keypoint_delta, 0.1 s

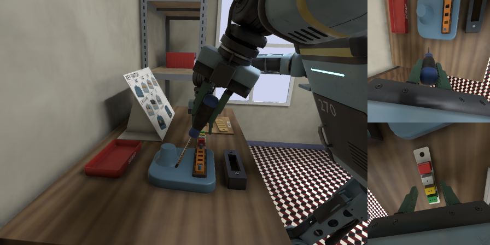R 80 305 830, 1 100 0, -100 1 10, 52. L 46 123 443, -36 91 22, 87 41 -28, 29. Base. Camera 364, 1 31 95, 100 -2 0

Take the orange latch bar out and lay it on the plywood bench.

R498468491491500501511500499 L500500500475488508525511492 B500500500
